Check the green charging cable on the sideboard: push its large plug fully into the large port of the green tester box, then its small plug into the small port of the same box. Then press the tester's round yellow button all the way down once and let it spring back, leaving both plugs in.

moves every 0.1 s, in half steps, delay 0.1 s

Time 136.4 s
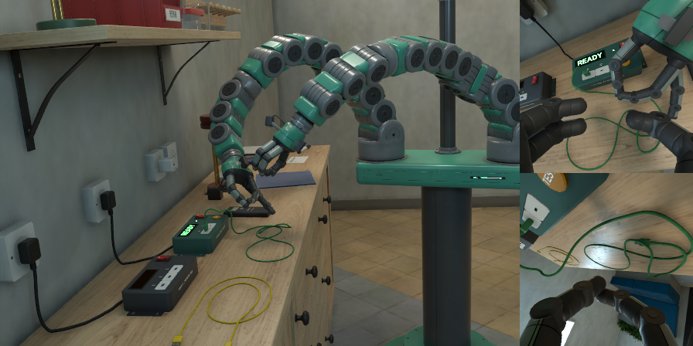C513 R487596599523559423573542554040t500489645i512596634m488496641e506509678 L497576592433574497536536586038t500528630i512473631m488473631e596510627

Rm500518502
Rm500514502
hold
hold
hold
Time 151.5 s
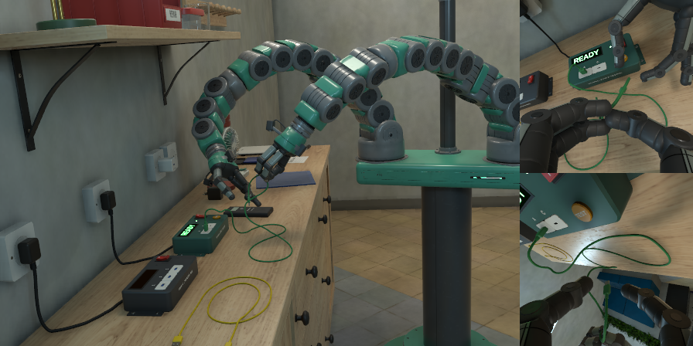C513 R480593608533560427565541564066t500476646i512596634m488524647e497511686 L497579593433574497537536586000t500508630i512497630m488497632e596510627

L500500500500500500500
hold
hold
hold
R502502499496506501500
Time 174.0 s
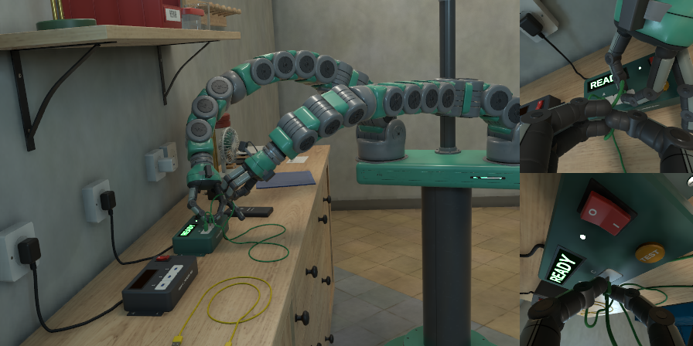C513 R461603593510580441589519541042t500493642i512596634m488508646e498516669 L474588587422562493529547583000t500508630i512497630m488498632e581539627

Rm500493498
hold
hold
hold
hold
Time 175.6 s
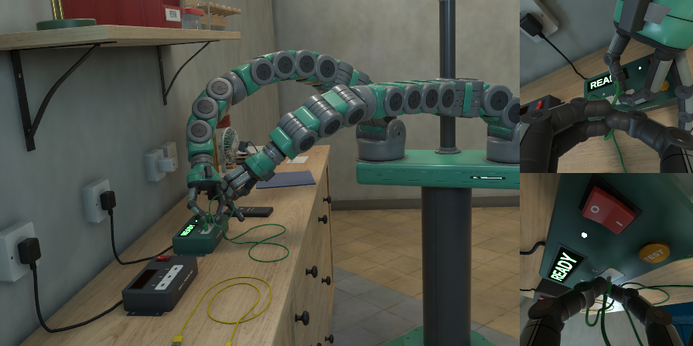C513 R461603593509579440589520541042t500493642i512596634m488507647e498516669 L474588587422562493529547583000t500508630i512497630m488498632e581539627

hold
R500498500m500498498
Rm500497497
Rm500496496
Rm500494496
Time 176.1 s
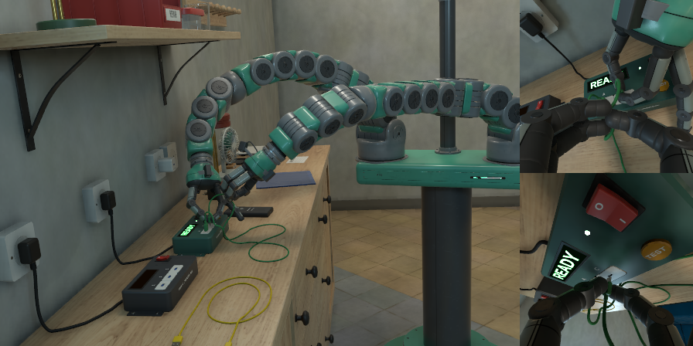C513 R461602592509579440589520541042t500493642i512596634m488508646e498516669 L474588587422562493529547583000t500508630i512497630m488498632e581539627

R500500500499500498500m500492496
R500500500502500493500m500490497
R500500500505500490500
hold
R497500499501500497500
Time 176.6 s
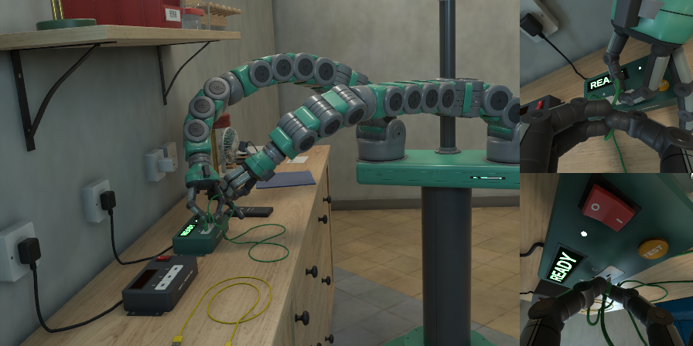C513 R461602592513580441590515541042t500492643i512596634m488507645e497517669 L474588587422562493529547583000t500508630i512497630m488498632e581539627

hold
hold
R501500502499500504500
R501500504499500509500
R501500504499500511500
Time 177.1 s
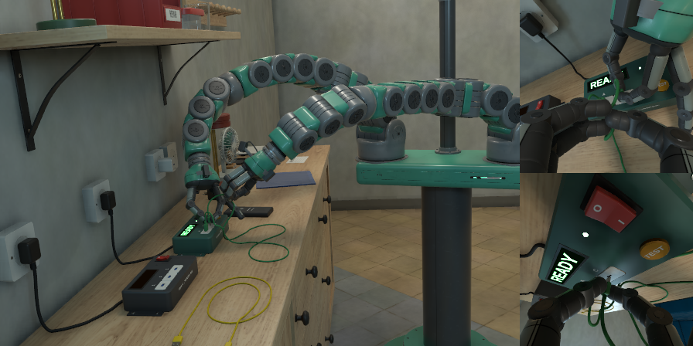C513 R461602593512580441590517541042t500492643i512596634m488506646e496518669 L474588587422562493529547583000t500508630i512497630m488498632e581539627

R499500503499500511500
R501502502
hold
R500502500
hold
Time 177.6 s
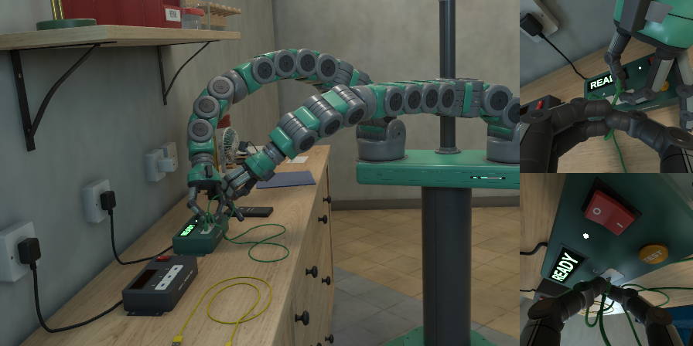C513 R461602593508580441589522541042t500492643i512596634m488506646e499515669 L474588587422562493529547583000t500508630i512497630m488498632e581539627

R500502500
hold
R499502498
hold
R500502500
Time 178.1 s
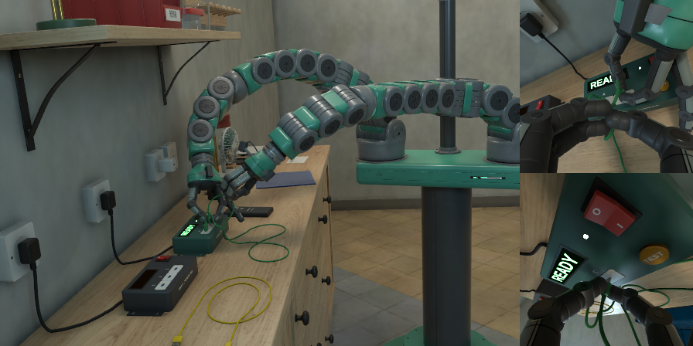C513 R461603593508580441589522541042t500492643i512596634m488506645e499515669 L474588587422562493529547583000t500508630i512497630m488498632e581539627

hold
hold
hold
hold
R499502498
hold
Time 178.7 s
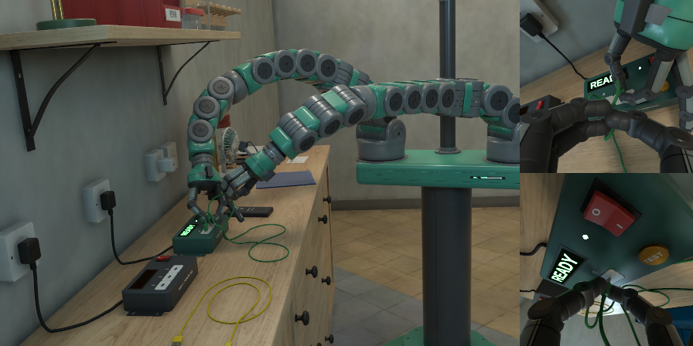C513 R461603593508580441589522541042t500492643i512596634m488506645e499515669 L474588587422562493529547583000t500508630i512497630m488498632e581539627

R499502498
R499502498m500500499
Rm500500499
Rm500499500
Rm500497500
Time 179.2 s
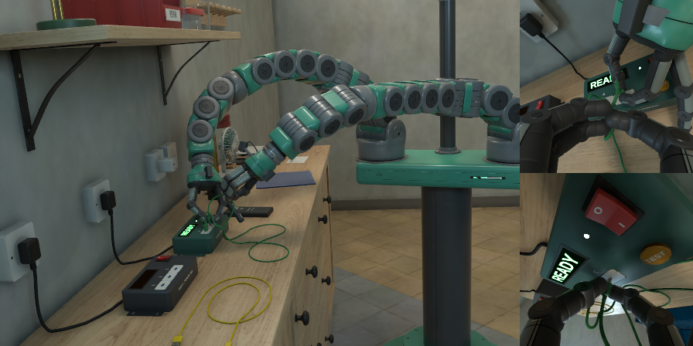C513 R461603593508580441589522541042t500493642i512596634m488508645e499516669 L474588587422562493529547583000t500508630i512497630m488498632e581539627

Rm500495499
Rm500493498
hold
R500500500
hold
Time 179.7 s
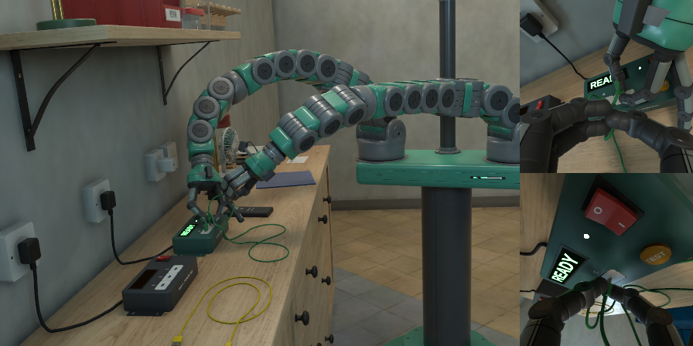C513 R461603593508580441589522541042t500493642i512596634m488508646e499516669 L474588587422562493529547583000t500508630i512497630m488498632e581539627

R499500498
hold
hold
hold
hold
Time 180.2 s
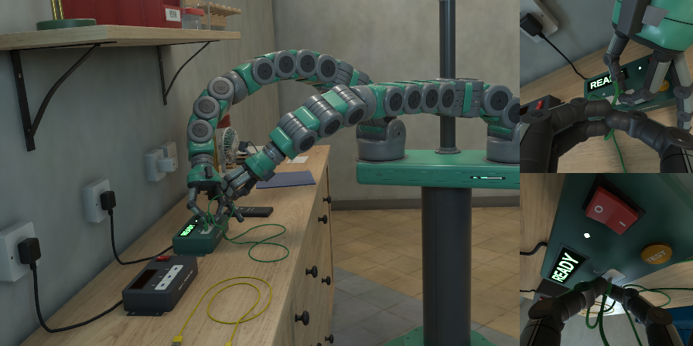C513 R461603592508580441589522541042t500493642i512596634m488508646e499516668 L474588587422562493529547583000t500508630i512497630m488498632e581539627

R500502500
hold
hold
hold
R500500500
R500500500500498500500
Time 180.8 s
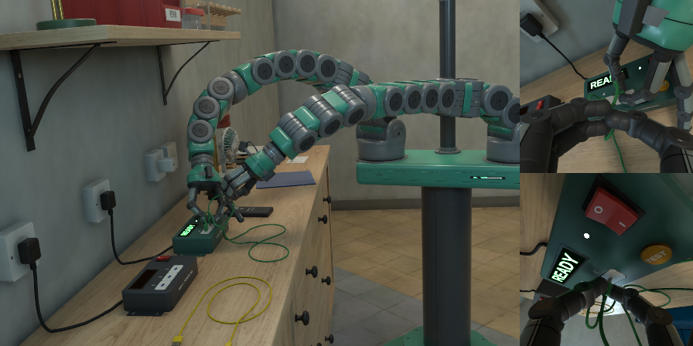C513 R461603593508580441589522541042t500493642i512596634m488507646e499516668 L474588587422562493529547583000t500508630i512497630m488498632e581539627

R498500501
R498500501500498500500
hold
hold
hold
R499502498
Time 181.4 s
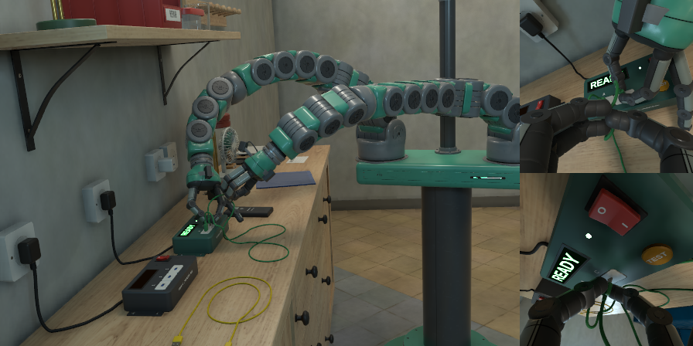C513 R461603593509580441588522542042t500493642i512596634m488508647e498516669 L474588587422562493529547583000t500508630i512497630m488498632e581539627

hold
R500502500
hold
hold
hold
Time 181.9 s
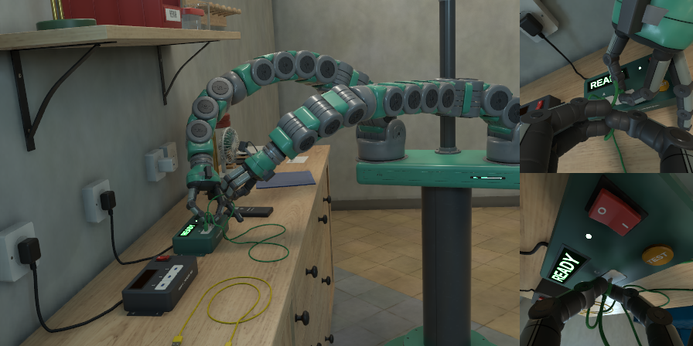C513 R461603593509580441588522542042t500493642i512596634m488508646e498516669 L474588587422562493529547583000t500508630i512497630m488498632e581539627

R499502498500488500500
R499502498500480500500
R499502498500496500500
R500502500500516500500m500499499
R502500499500524500500m500498498
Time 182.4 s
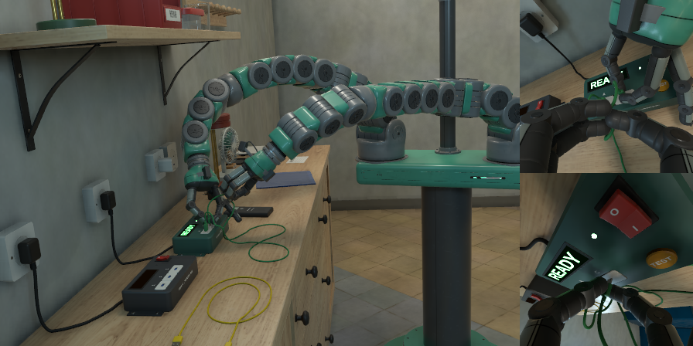C513 R461603592513580442585522548042t500493642i512596634m488507646e496518668 L474588587422562493529547583000t500508630i512497630m488498632e581539627

R502500499501520502500m500497497
R502502499501504502500m500494496
R497500499500490500500m500493496
R497500499500488500500m500491497
hold
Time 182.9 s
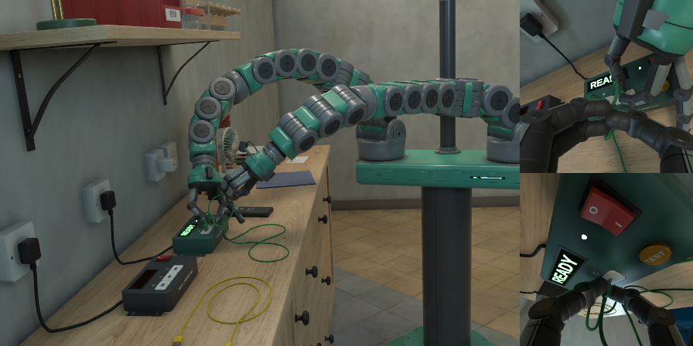C513 R461603592507580441589522540042t500493642i512596634m488508645e499516668 L474588587422562493529547583000t500508630i512497630m488498632e581539627

hold
hold
R500498500
R500496500
R502496499502502506500
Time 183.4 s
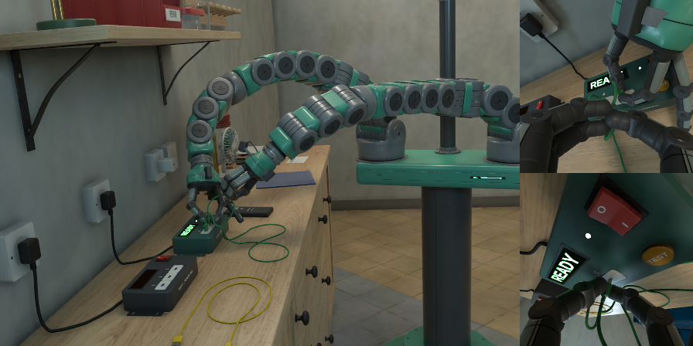C513 R461603592509580441588522542042t500493643i512596634m488507646e498516668 L474588587422562493529547583000t500508630i512497630m488498632e581539627

R502496499501506510500
R502496499501504508500
hold
hold
hold
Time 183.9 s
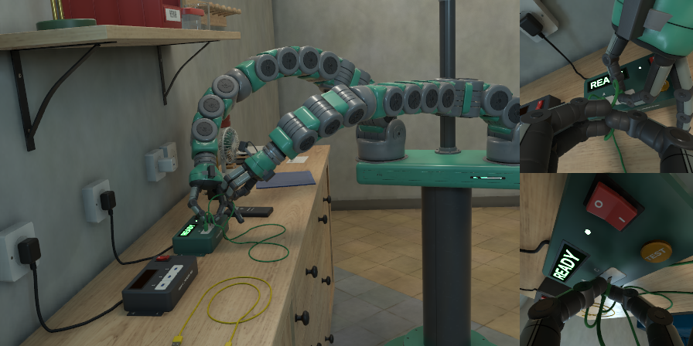C513 R461602592503581442588526541042t500492643i512596634m488507645e501514668 L474588587422562493529547583000t500508630i512497630m488498632e581539627

R500500500500502500500
R500500500500504500500
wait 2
R499502498
R500504500
R500504500
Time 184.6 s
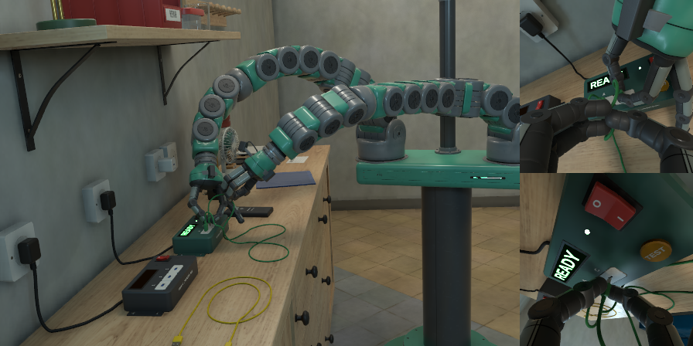C513 R461603592502581442588526539042t500492643i512596634m488507645e501513668 L474588587422562493529547583000t500508630i512497630m488498632e581539627

hold
R500502500
hold
R500502500
hold
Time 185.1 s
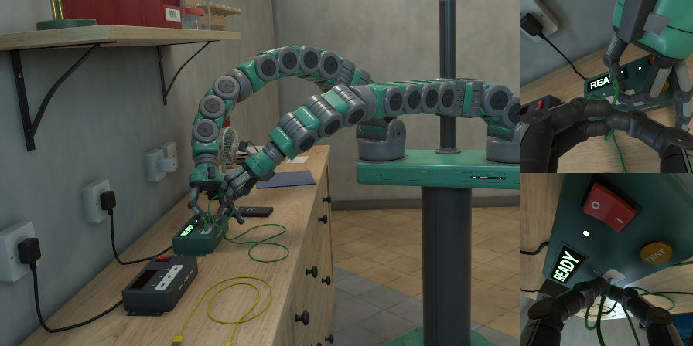C513 R461603592502581442588526539042t500492643i512596634m488506645e501514668 L474588587422562493529547583000t500508630i512497630m488498632e581539627

hold
R500500500
R500498500
R500496500
R499496503
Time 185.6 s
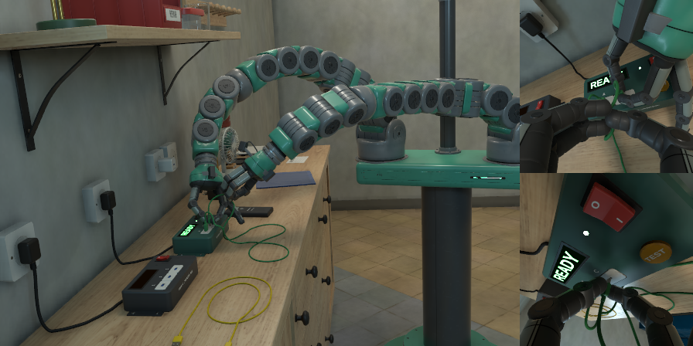C513 R461603592502581442588526539042t500492643i512596634m488506645e501514668 L474588587422562493529547583000t500508630i512497630m488498632e581539627

hold
hold
R502502499
hold
R500504500
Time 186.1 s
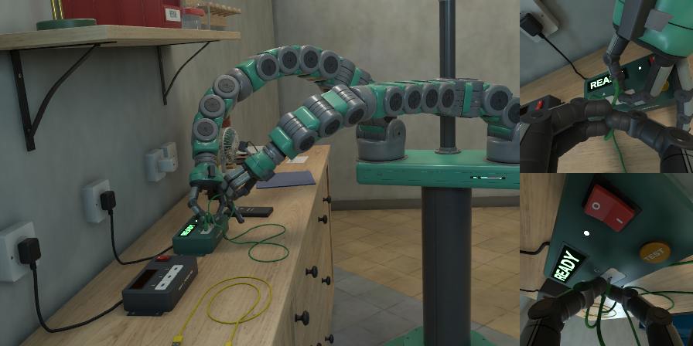C513 R461603593502581442588526539042t500492643i512596634m488506645e501513668 L474588587422562493529547583000t500508630i512497630m488498632e581539627

hold
hold
R500502500
hold
hold
hold
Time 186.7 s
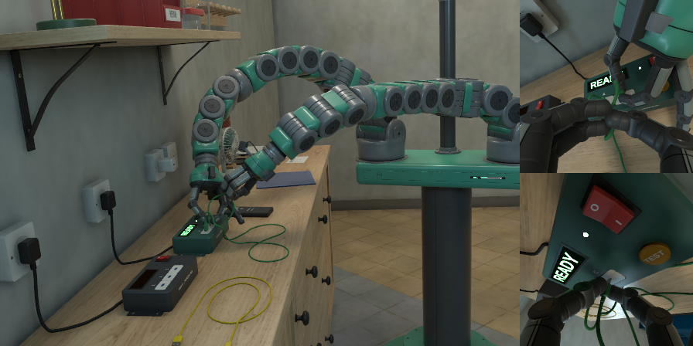C513 R461603593502581442588526539042t500492643i512596634m488506645e501513668 L474588587422562493529547583000t500508630i512497630m488498632e581539627

R499502498
hold
R500504500
hold
hold
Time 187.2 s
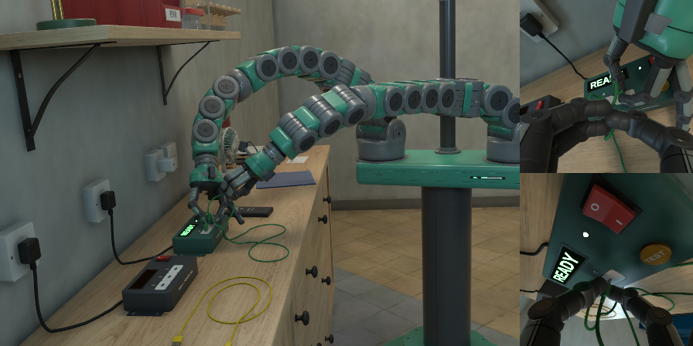C513 R461603592502581442588526539042t500492643i512596634m488506645e501514668 L474588587422562493529547583000t500508630i512497630m488498632e581539627

hold
Rt500491504m500496498
Rt500485506m500495497
Rt500482506m500494496
Rm500494496
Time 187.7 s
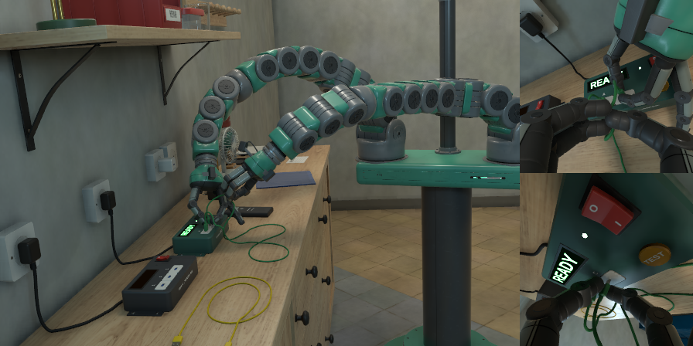C513 R461603592502581442588526539047t500486646i512596634m488505644e501514668 L474588587422562493529547583000t500507630i512497630m488498632e581539627

Rt500494501m500495498
Rt500497500m500498500
Rt500498500m500501502
Rm500503503
Rm500505504
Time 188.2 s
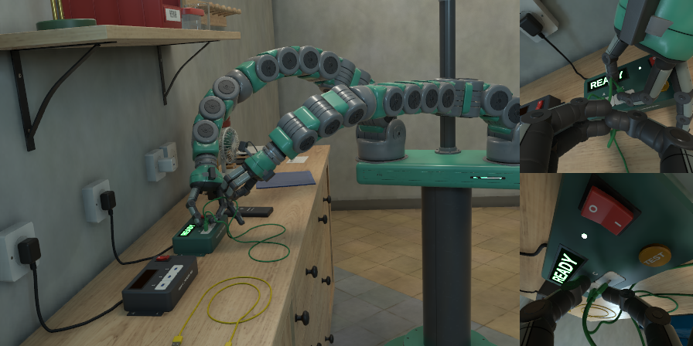C513 R461604592502581442588526539059t500473649i512596634m488502643e501514668 L474588587422562493529547583000t500507630i512497630m488498632e581539627

Rm500506504
Rm500505502
Rm500501499
Rm500499496
Rm500497495
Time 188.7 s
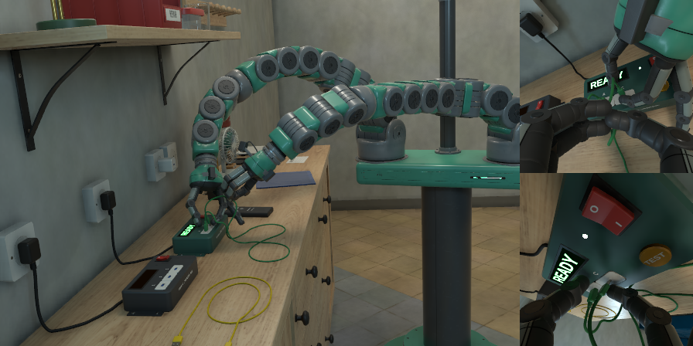C513 R461604592502581442588526539062t500472649i512596634m488507647e501514668 L474588587422562493529547583000t500507630i512497630m488498632e581539627

Rt500503498m500506500
Rt500507497m500511504
Rt500507497m500512505
Rt500506498m500504502
Rm500503502
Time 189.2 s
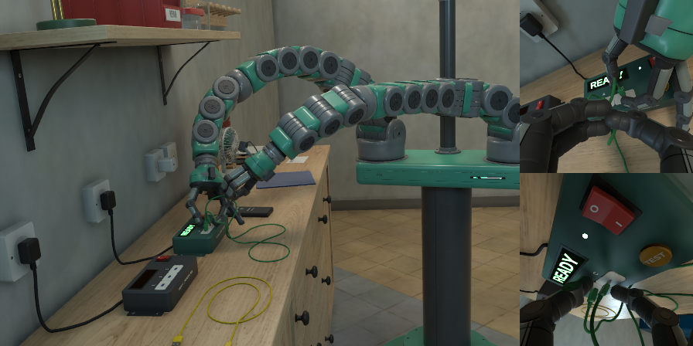C513 R461603592502581442588526539059t500478647i512596634m488512646e501514668 L474588587422562493529547583000t500507630i512497630m488498632e581539627

Rm500503502
Rm500504503
hold
Rm500505503
Rm500506502
Rm500506501
Rm500507500
Rm500507500
hold
R497494499
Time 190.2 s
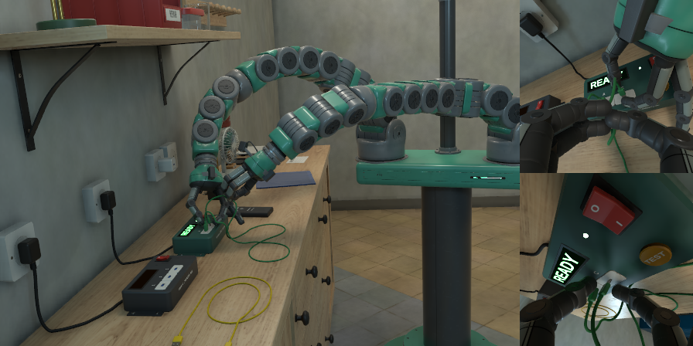C513 R461603592502581441588526539057t500481646i512596634m488514646e501514668 L474588587422562493529547583000t500507630i512497630m488498632e581539627

R496486499m500503502
R492484501m500498501
R492484501m500495500
R494490500
Rm500497499
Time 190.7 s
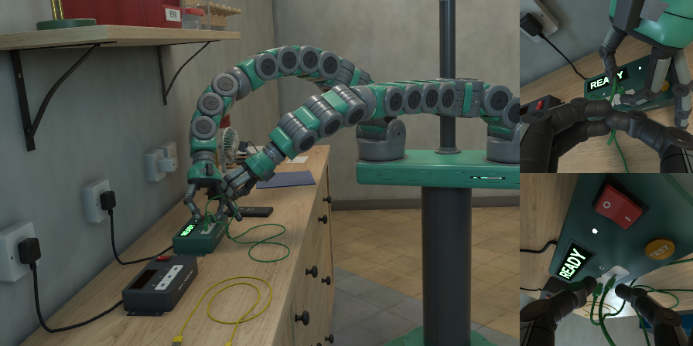C513 R460601593502581442588526539058t500481646i512596634m488516648e501513668 L474588587422562493529547583000t500507630i512497630m488498632e581539627

hold
hold
Rt500512499m500493499
hold
Rm500494499
Rm500496499
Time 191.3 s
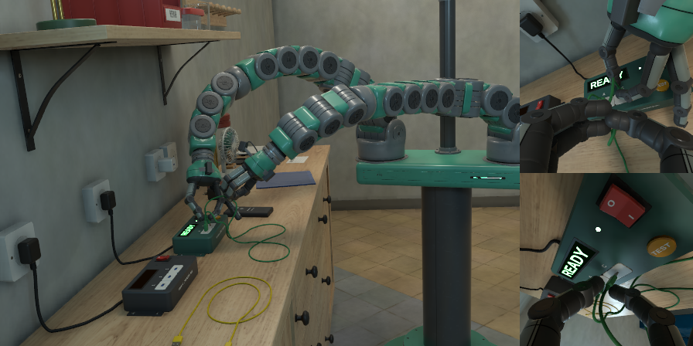C513 R459600592502581442588526539045t500490645i512596634m488509646e501513668 L474588587422562493529547583000t500507630i512497630m488498632e581539627

Rt500503499m500494498
Rt500504499m500493497
Rt500505498m500491496
Rt500505498m500490496
Rt500506497m500490495
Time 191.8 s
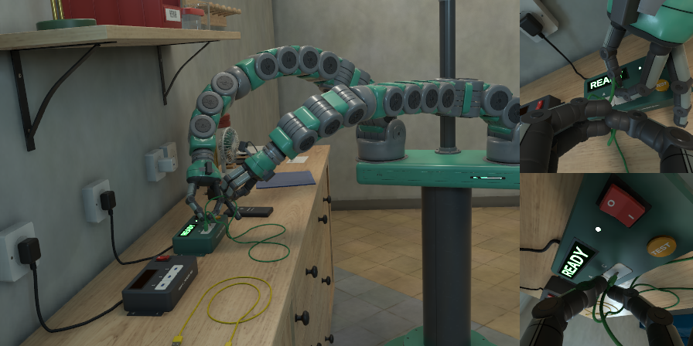C513 R459600592502581442588526539042t500492645i512596634m488507646e501513668 L474588587422562493529547583000t500507630i512497630m488498632e581539627

Rm500489495
hold
hold
R502502499
R504502501
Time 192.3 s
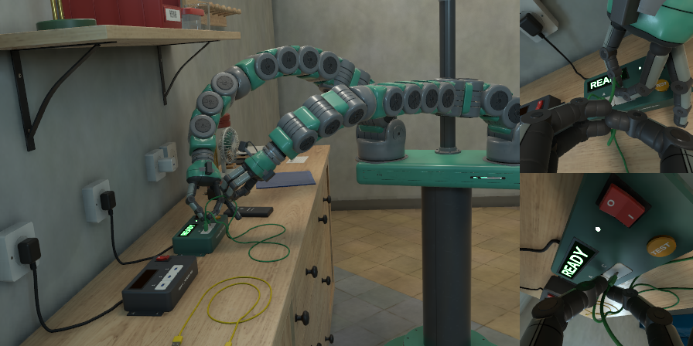C513 R460600592502581442588526539041t500493645i512596634m488506645e501513668 L474588587422562493529547583000t500507630i512497630m488498632e581539627

R504502501
R506502500
R506504500
R506504500t500501500m500501500
Rm500503501
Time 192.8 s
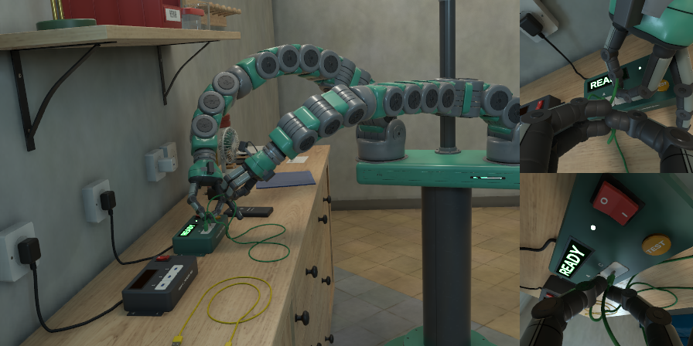C513 R461600593502581441588526539041t500492645i512596634m488505645e502512668 L474588587422562493529547583000t500507630i512497630m488498632e581539627

Rt500502499m500503501
Rt500504498m500502501
Rt500505498
Rt500506498m500499500
hold
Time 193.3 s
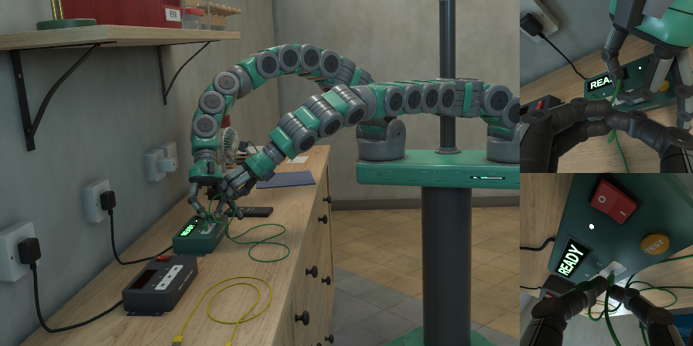C513 R461600593502581441588526539042t500493644i512596634m488509646e502512668 L474588587422562493529547583000t500507630i512497630m488498632e581539627

R502506499
hold
R502508499
R500510500
R499510498
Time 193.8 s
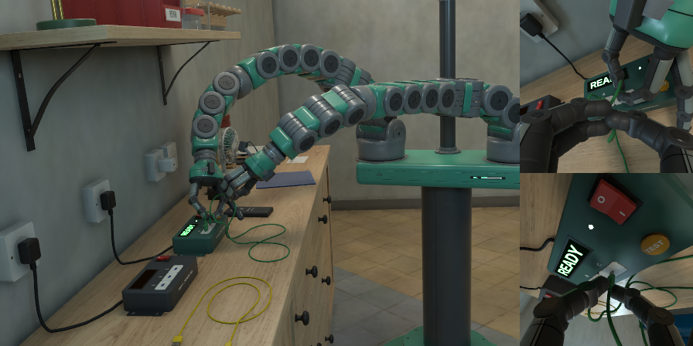C513 R461600593502581441588526539041t500495644i512596634m488509647e502512668 L474588587422562493529547583000t500507630i512497630m488498632e581539627

Rt500497501m500494498
Rt500495501m500491496
R502504499t500494501m500489495
Rm500489494
Rt500502499
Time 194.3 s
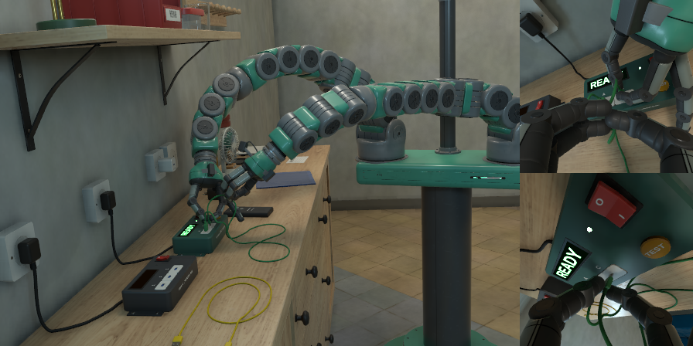C513 R461601592502581442588526539044t500489645i512596634m488505645e502513668 L474588587422562493529547583000t500507630i512497630m488498632e581539627

Rt500507498m500494497
Rt500495500m500510503
Rt500491500m500519504
Rt500487500m500519503
Rt500495500m500512502
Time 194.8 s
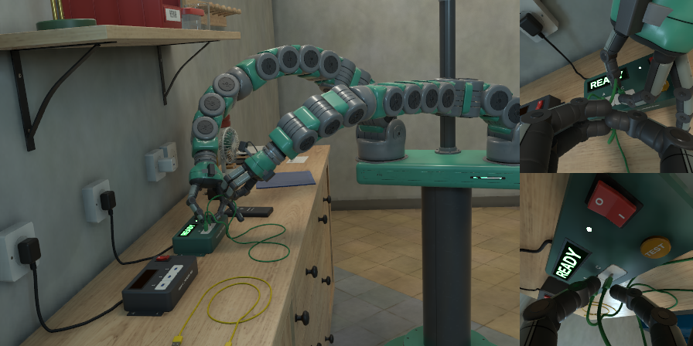C513 R461601592502581442588526539055t500483645i512596634m488515647e502513668 L474588587422562493529547583000t500507630i512497630m488498632e581539627

Rt500502500m500499500
Rt500505500m500494499
Rt500505500
Rm500496499
hold
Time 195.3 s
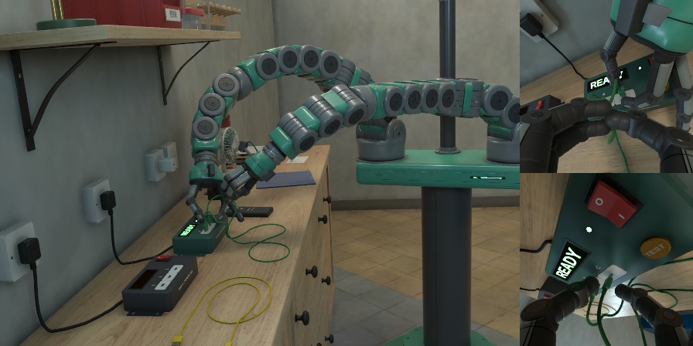C513 R461601592502581442588526539055t500484645i512596634m488516647e502513668 L474588587422562493529547583000t500507630i512497630m488498632e581539627

hold
R498498501501492502500
R497496499502482506500
R496494499501474510500
R496492499501470510500
R496494499501468510500
